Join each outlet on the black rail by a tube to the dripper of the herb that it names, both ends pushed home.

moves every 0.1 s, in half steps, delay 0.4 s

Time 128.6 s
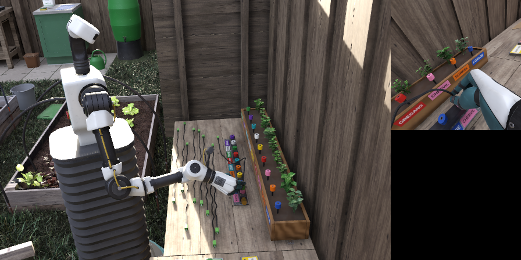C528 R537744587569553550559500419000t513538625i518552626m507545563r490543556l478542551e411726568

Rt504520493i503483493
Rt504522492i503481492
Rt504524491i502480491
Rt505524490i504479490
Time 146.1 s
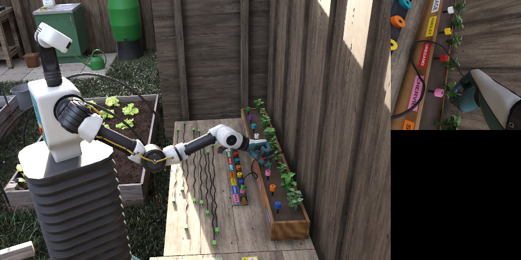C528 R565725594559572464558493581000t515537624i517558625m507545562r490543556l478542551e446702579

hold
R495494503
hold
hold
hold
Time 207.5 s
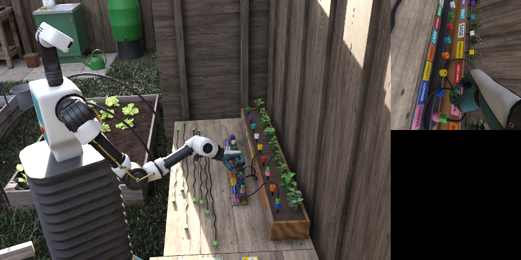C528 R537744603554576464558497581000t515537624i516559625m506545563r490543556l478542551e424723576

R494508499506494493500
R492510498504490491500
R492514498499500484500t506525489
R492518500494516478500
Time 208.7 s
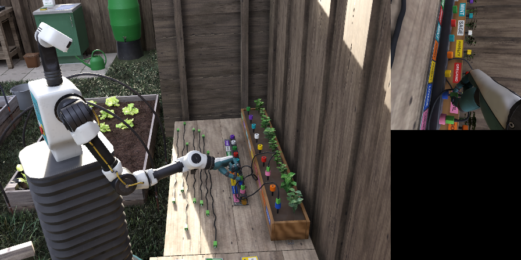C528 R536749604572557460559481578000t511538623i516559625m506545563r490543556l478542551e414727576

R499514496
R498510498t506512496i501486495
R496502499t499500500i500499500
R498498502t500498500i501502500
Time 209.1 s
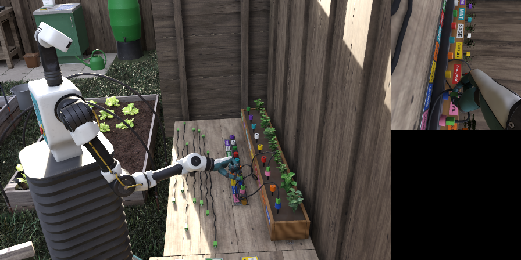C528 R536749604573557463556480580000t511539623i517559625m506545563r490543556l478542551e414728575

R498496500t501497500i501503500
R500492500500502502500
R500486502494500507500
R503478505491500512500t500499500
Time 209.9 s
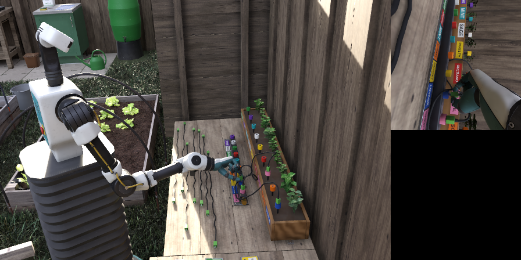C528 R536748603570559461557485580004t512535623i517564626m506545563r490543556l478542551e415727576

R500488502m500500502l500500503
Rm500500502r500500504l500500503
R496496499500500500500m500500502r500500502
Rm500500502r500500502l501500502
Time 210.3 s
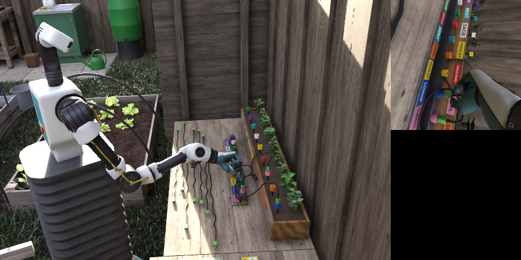C528 R537743604563564455559499581006t514532624i516563626m506543569r490541560l478540555e420724580

Rt500504500i500494500m500501504r500499502l501499502
hold
Rt500504500i500494500
Rt500504500i501494500
Rt500504500i501494499
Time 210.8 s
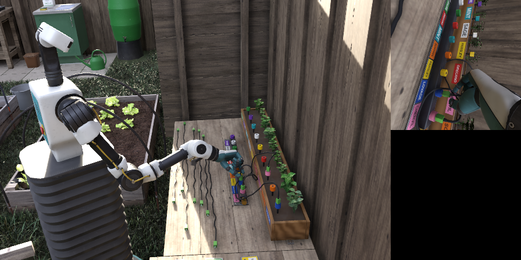C528 R537743604562564455558500581006t515531624i515562626m507543572r490541565l478540559e420724580

Rt500504500i501494499
Ri501494498
Rt501511496i502486495m500500497r500500498l500500498
Rt502519493i504479492r500500497l501500497
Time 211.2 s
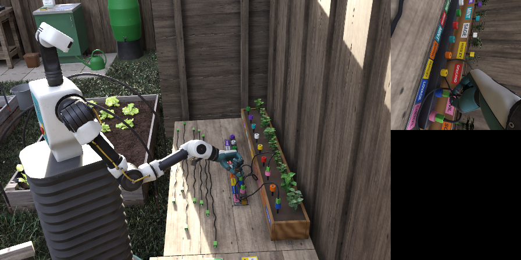C528 R537743604562564455558500581000t515536624i516555626m507544575r490540566l479539560e420724580

Rt502521492i504477491m500500497r500500497
Rm500500497r500500497l501501497
Ri504478490m500500497r500500497
Rt502523491i504478490m500500497r500500497l500500498
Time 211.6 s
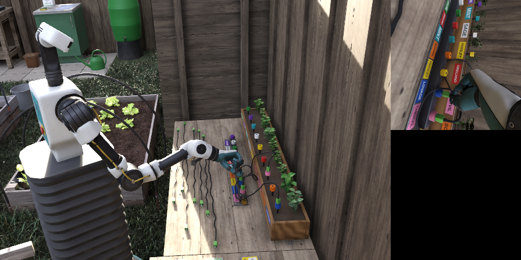C528 R537743604562564455558500581000t515537624i516553626m507544573r490540565l478539558e420724580

Rm500500497r500501497l500500498
R496500499
Rm500500497r500501497l500501498
R498502498
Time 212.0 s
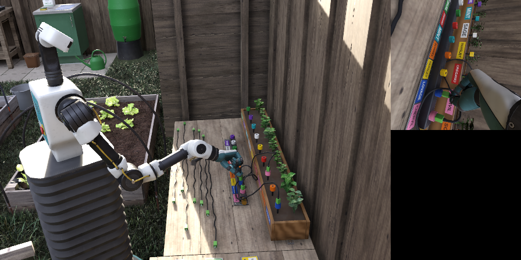C528 R537743604562564455558500581000t515536625i517552626m507544569r490540561l479540555e420724580

R499506494m500500497r500501498l500501498
R498512491
hold
Rm500501499r499502499l500501500
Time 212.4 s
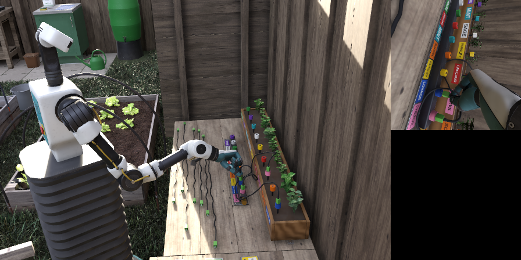C528 R536743604562564455558500581000t515537625i517552626m507544565r490541558l478540552e420724580

hold
hold
R498516500
R498522500
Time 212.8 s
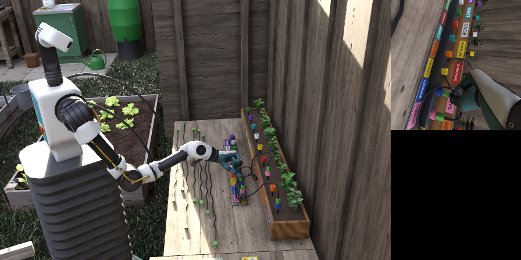C528 R537743603563564455558499581000t514537625i516552626m507544563r490542556l478541551e420725579

R496528497
R495532497
R495534497
R495534497
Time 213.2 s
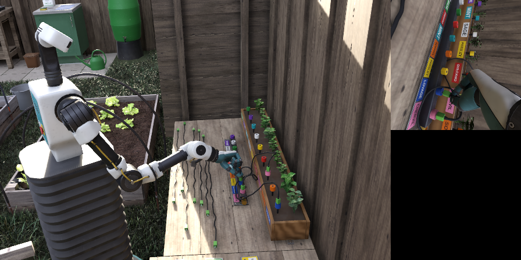C528 R537743603563563455558499581000t513537624i516552626m507545563r489543556l478542551e420725579

R495534495
hold
hold
R495536493
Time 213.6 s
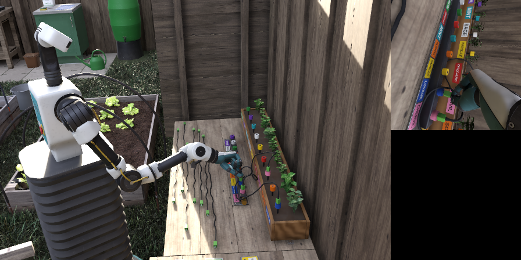C528 R537744603564562456558498581000t511538624i516553626m507545563r489543556l478542551e420725579

R495540493
R493542493
R493544493
hold
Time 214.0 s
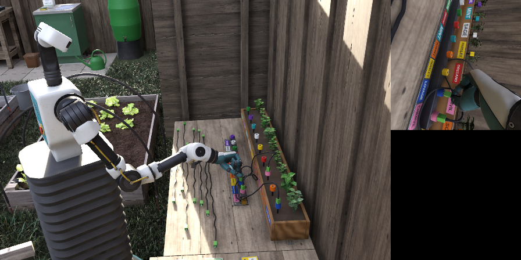C528 R537744603565562456558497581000t511538624i516553626m507545563r489543556l478542551e420725579

hold
hold
hold
hold
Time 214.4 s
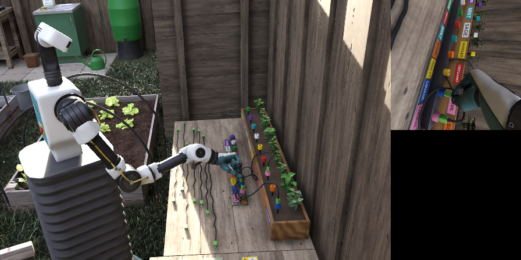C528 R537745603565562456558497581000t510539624i516554626m507545563r489543556l478542551e419725579

R497522495
R498510498
R498500498
R498494500
R500488500
R500482500
hold
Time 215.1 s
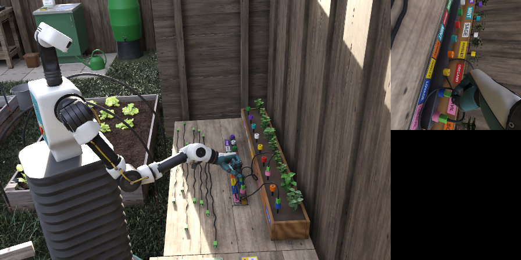C528 R537745603563563456558498581000t511539624i516554626m507545563r489543556l478542551e420725579

hold
Rt504517494i504480492
R496488501t502511497i502486495
Rt503513496i503484494
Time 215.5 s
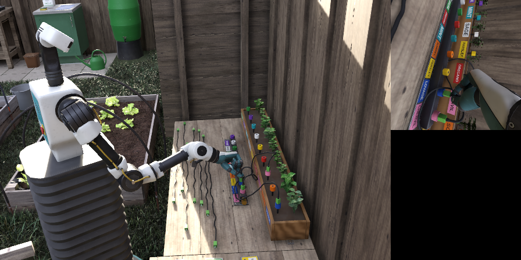C528 R537744603562565455558500581000t513539624i516553626m507545563r489543556l478542551e421724579

Rt502511496i502486495m500500501r500500501
R496494499t502503498i501496498m500499505r501498503l500499501
Rt501494500i499508500m500501507r500499505l501498504
R494494501t500491500i499512499m500499509r500498505l501498505
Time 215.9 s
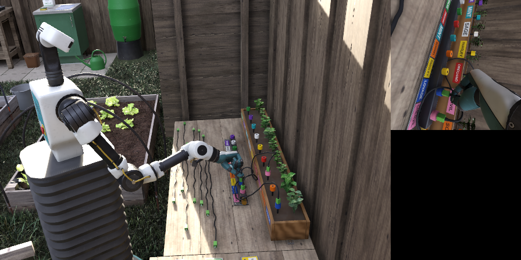C528 R537744603562564455559500581000t514538624i516553626m507545563r489543556l478542551e421724579

R484492509t499491500i499512499m500499507
R469492522t499495500i499507500r500500502
R452480535t500499500i500502500r500500502l500500502
R433462545r500500502
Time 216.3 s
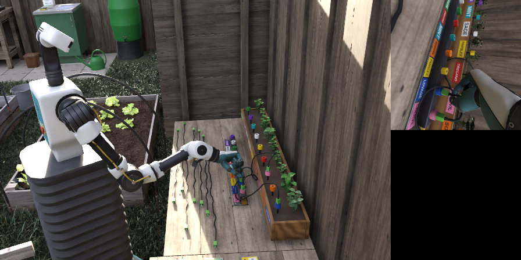C528 R537743603563564455558499581004t515533624i516559625m507545570r490542561l478540555e421724579

R425440536500502500500i500499500r500500502l500500502
R430424512502508502500r500500502
R446428473504516503500
R461452431507528504500r500499501l501500501
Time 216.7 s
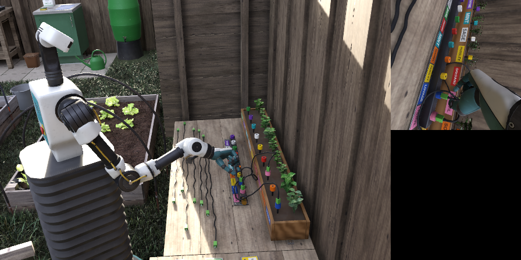C528 R529739609563564455558500581011t515529624i516565625m507544574r490541564l478540558e414727584

R474478399509536506500r500499501
R482490388511538506500
R484496388511538506500
R484500390511538504500
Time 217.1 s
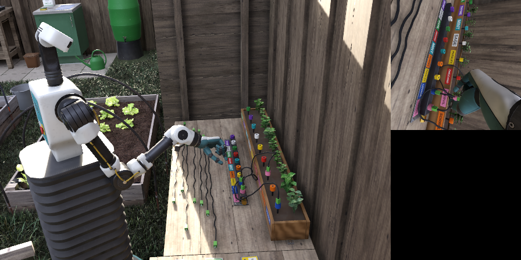C528 R517727605557566451566498575010t515529624i515565625m507544574r490541565l478540559e409728585

R483504392511538504500
R483508392509536504500
R484514390509536506500
R485516393509536506500
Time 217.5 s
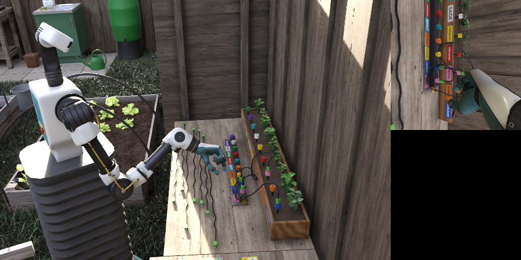C528 R513727581540573444584496554010t515529624i515565625m507544574r490540566l479540559e412728565

R485520393509538506500
R485524393511536504500
R485528393511536504500
R487530395509536504500
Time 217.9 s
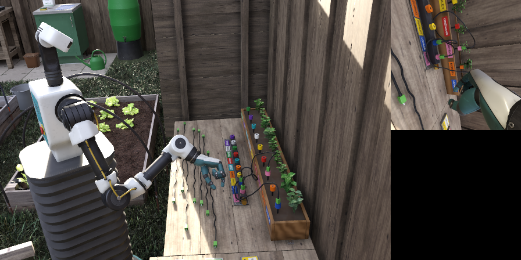C528 R510730558522578441595496531010t515529624i515565625m507544574r490540566l479540559e413720540

R488540401509532504500
R489556414507526504500
R491562437505518503500
R494558462
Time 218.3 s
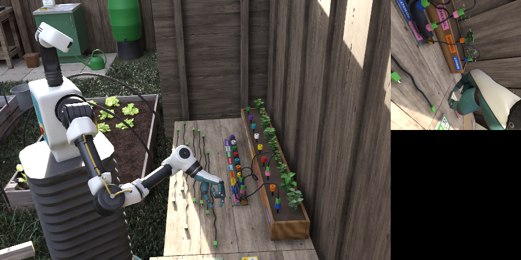C528 R507737536505583444600498506010t515529624i515565625m507544574r490540566l479540559e414702516

R497538483
R499516496
hold
hold
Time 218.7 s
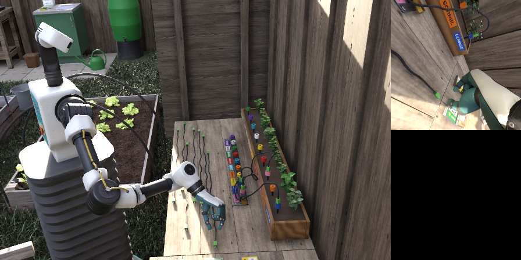C528 R505749522496585447600500492010t515529624i515565625m507544574r490540566l479540559e412696510

hold
hold
hold
R502498502
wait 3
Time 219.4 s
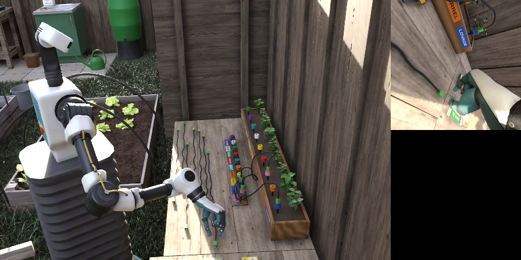C528 R505751521496585447600500493010t515529624i515565625m507544574r490540566l479540559e411697511

R501510504
R501524504
R499536504500502500500
R500540502
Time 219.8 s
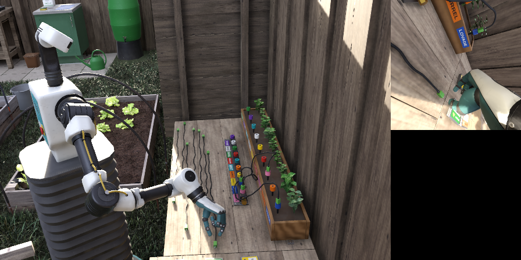C528 R505751521496585447600500493010t515529624i515565625m507544574r490540566l479540559e411698512

R500536502
R500526500
R500512500
hold
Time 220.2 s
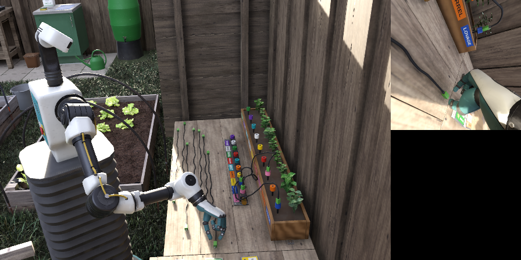C528 R505758521495585447600500492010t515529624i515565625m507544574r490540566l479540559e409706517

hold
hold
Rt500505500i500496500
hold
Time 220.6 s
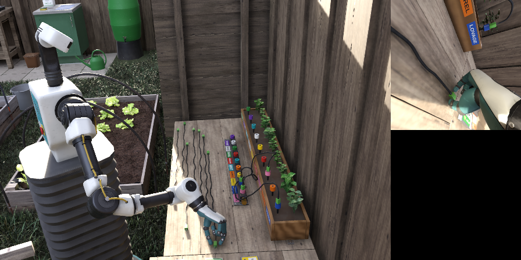C528 R505762521495585447600500492010t515529624i515565625m507544574r490540566l479540559e409708520

Ri500495500
Rt500504500i501495500
Rt500504500i501495500
Rt500501500i500499500
Rt501510496i502489496m500500499r500500498l500500499
Rt502521492i503479491m500500497r500500497l500500497
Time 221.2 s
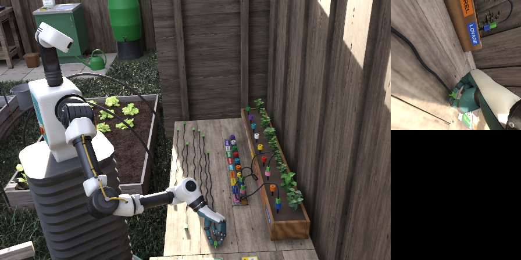C528 R505762521495585447600500492004t515533624i516560625m507544574r490540566l479540559e409708520

Rt503527488i505474487r500500497
Rm500500497r500500497l501500498
Rt503527488i505474487m500500497r500500497l501501498
Ri505474488m500500497r500500497l501501498
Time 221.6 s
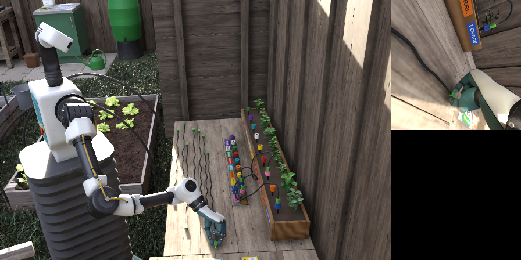C528 R505762521495585447600500492001t515535624i516558625m507544574r490540565l479540559e409708520

Rm500500497r500500497l500500498
Rm500500497r500501497l500500498
hold
Rt504526489i505473487m500500497r500501498l500501498
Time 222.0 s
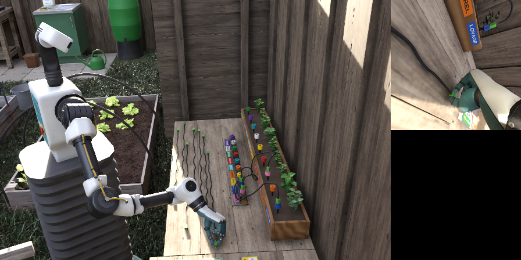C528 R505762521495585447600500492000t515536624i516557625m507544570r490540561l479540555e409708520

R500484502
R500462502m500500497r500501498l500501498
R502434502500500498500
R502408502502502498500
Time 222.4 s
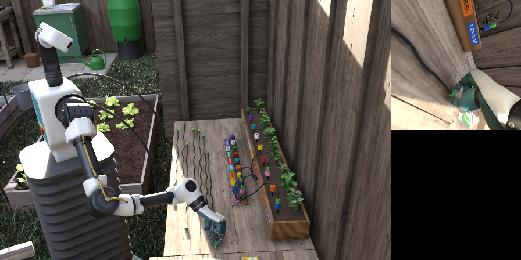C528 R505762521495585447600500492000t515536624i516558625m507544566r490541558l479541553e409708520

R510400512509506496500m500501499r499502499
R523408527519512490500
R533424536528518485500
R537438538530520484500
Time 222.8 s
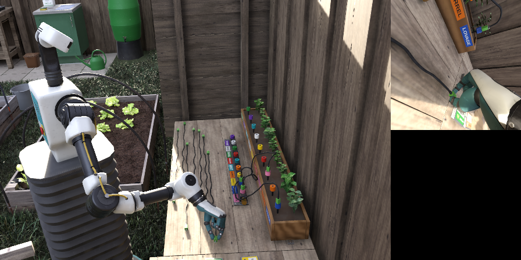C528 R506751521496585448600499492000t515536624i516558625m507544563r490542556l478542551e412698512

R535446538530518484500
R535450538530518484500
R535450538532518484500
R535454538532520482500
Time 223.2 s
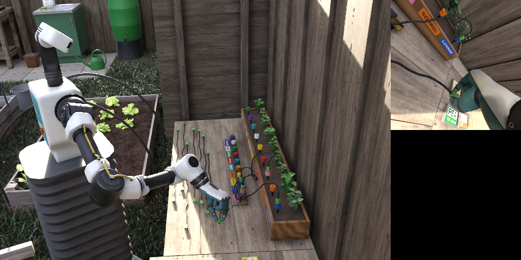C528 R512735528500593463598493480000t515536624i516558625m507545562r490543555l478542551e421679505

R535456538530518482500
R535462538530518482500
R537466538530518482500
R537470538530520482500
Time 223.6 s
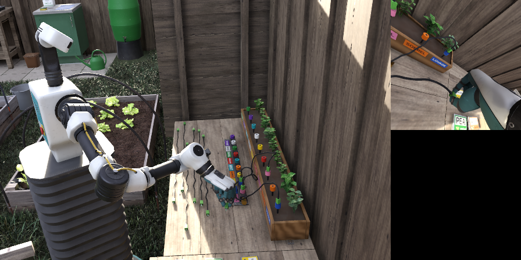C528 R519726536507598484593487465000t515536624i516558625m507545562r490543555l478542551e424679507

R535476538530520484500
R533478539530518484500
R533482537530518482500
R533486537530518482500
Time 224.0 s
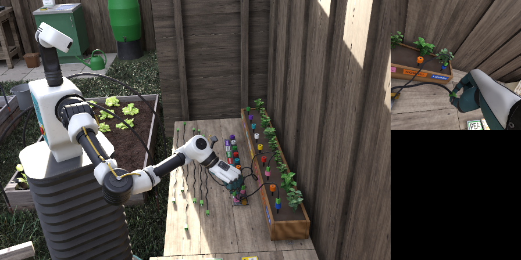C528 R528719545520598506585486448000t515536624i516558625m507545562r490543555l478542551e427690515

R533490537530520482500
R535494540530520482500
R535496540530518482500
R535496540530518482500
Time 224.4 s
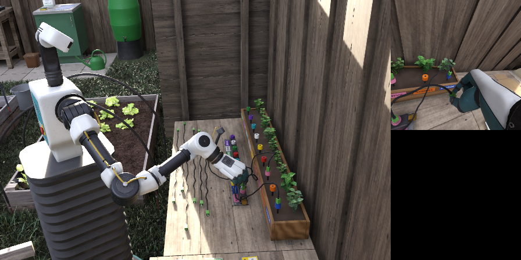C528 R535716552531593521577489437000t515536624i516558625m507545562r490543555l478542551e430699524

R544498536528518483500
R563506533526518485500
R582518527521514488500
R593530515
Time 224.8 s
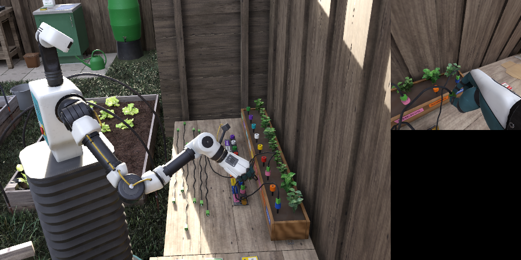C528 R543715561546582535567495426000t515536624i516558625m507545562r490543555l478542551e432706536

R579538504503502496500
R545542501
R515534499
hold
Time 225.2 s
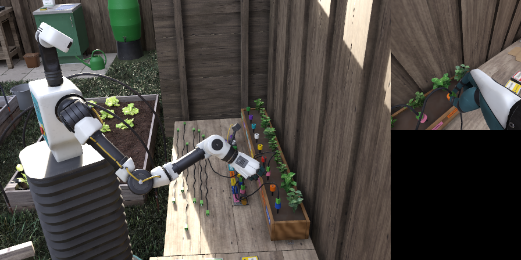C528 R559719566555572542559501420000t515536624i516558625m507545562r490543555l478542551e440708554

R496500497
hold
hold
hold
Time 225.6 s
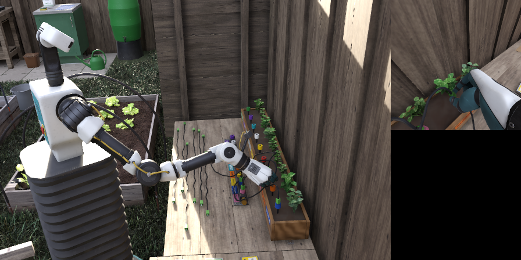C528 R565726566556572542559501419000t515536624i516558625m507545562r490543555l478542551e444706560

hold
R494494499
hold
hold
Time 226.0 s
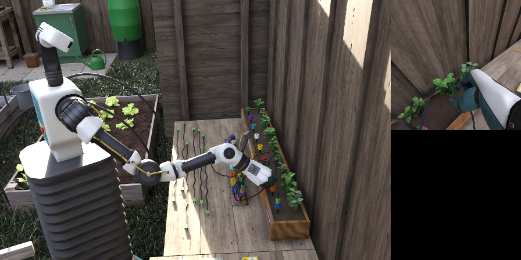C528 R565726566556572542559501419000t515536624i516558625m507545562r490543555l478542551e444706560

hold
hold
hold
hold
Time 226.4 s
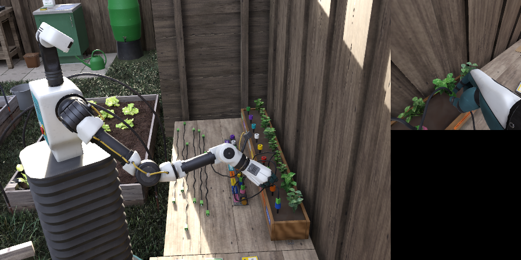C528 R565726566556572542559501419000t515536624i516558625m507545562r490543555l478542551e443706559

hold
hold
hold
R496500501502500500500
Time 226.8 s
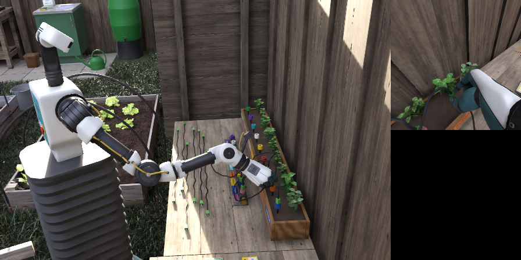C528 R565726566556572542559501419000t515536624i516558625m507545562r490543555l478542551e444706559

R496506501504500503500
R496510499
R498508500
R498508502498500498500
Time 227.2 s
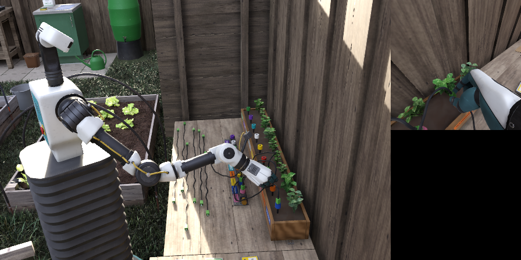C528 R565726566556572542559501419000t515536624i516558625m507545562r490543555l478542551e443706559

R495508503495500495500
R494510501495494493500
R494512501496490489500
R493516496499498484500
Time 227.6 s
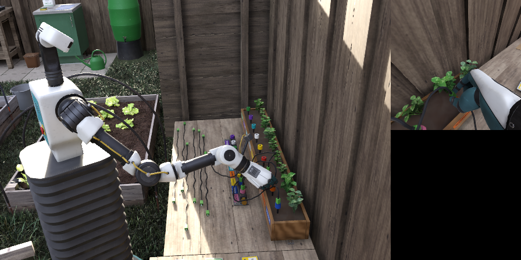C528 R565729566555572542559502419000t515536624i516558625m507545562r490543555l478542551e443706560

R491520496504510478500
R488522498509516475500
R490524500509512477500
R494524501505500485500
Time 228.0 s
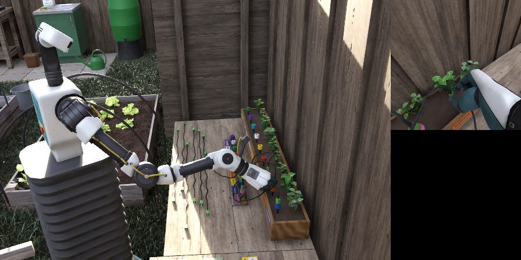C528 R565729566560568543562495421000t517536624i516557625m507545562r490543555l478542551e441709558

R498520500499490494500
R500518500498490500500
hold
hold
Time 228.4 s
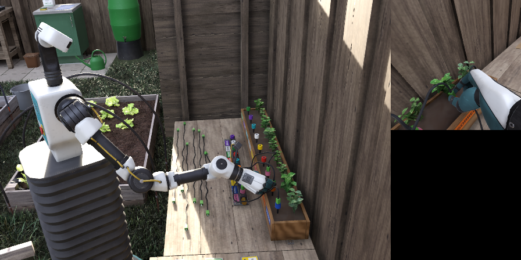C528 R564731565572555542556489418000t520537624i516558625m507545562r490543555l478542551e436713557

R499510504501502504500
R499504504503500505500
R502500502503498505500
R502500502503496505500
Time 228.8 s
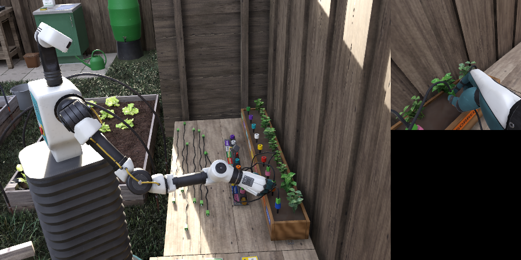C528 R564731565571554545559488420000t521537624i516558625m507545562r490543555l478542551e435712555

R500502502503502505500
R497506504503508505500
R499510504502502502500
R500514502500494502500
